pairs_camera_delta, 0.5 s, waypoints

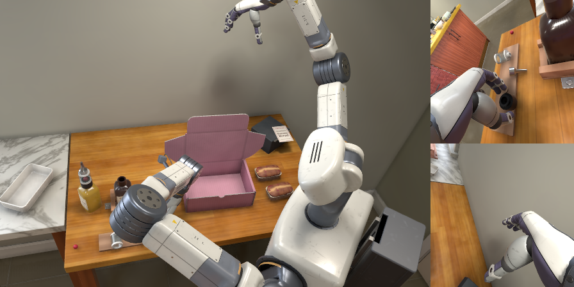R 87 -342 1138, -9 71 70, -85 -42 32, 96, tips 15 -12 123, 21 106 124, 4 106 125, -13 107 122, -28 104 102. L -184 254 1166, -9 71 70, 72 -44 54, 45, tips 15 -17 124, 24 -77 125, 6 -77 125, -9 -40 66, -22 -39 60. Base. Camera 1900, 9 -71 -70

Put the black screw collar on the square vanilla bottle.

R: position x=+0 y=+0 z=+0 | L: position x=-2 y=+10 z=+9 rotation rx=+0.1 ry=+0.0 rz=+0.0 grip=-2 thumb thumb_x=+0 thumb_y=-3 thumb_z=+0 index index_x=+0 index_y=+2 index_z=+0 middle middle_x=+0 middle_y=+2 middle_z=+0 ring ring_x=+0 ring_y=+0 ring_z=+0 little little_x=+1 little_y=+0 little_z=+0 | base forward=+0 left=+0 turn_left=+0.0
